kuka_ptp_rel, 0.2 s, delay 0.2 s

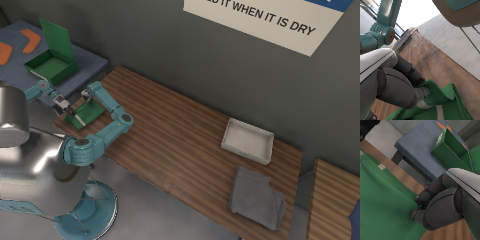R joints 67 22 -59 86 65 -67 -9, 553 -35 90, 0 0 -100, 49 87 0, 0, tips 17 42 123, 21 58 125, 3 56 125. L joints 59 26 -52 85 107 -83 -70, 430 41 98, -15 -30 -94, 42 84 -33, 0, tips 16 -46 121, 21 -57 125, 4 -54 123. Torso joints 288. Base. Camera -272 -606 1166, 58 -4 -81, 7 -99 10

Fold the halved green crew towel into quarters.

R: PTP_REL {A1 1.24, A2 -0.63, A3 0.02, A4 -0.82, A5 0.64, A6 -1.49, A7 -0.10}
R: GRIP(0.0)
L: PTP_REL {A1 0.21, A2 -0.07, A3 0.64, A4 -0.17, A5 0.97, A6 -0.44, A7 0.25}
L: SET_thumb({thumb_x -0.3, thumb_y -1.2, thumb_z -0.6})
L: SET_middle({middle_x -0.2, middle_y 1.1, middle_z 0.1})
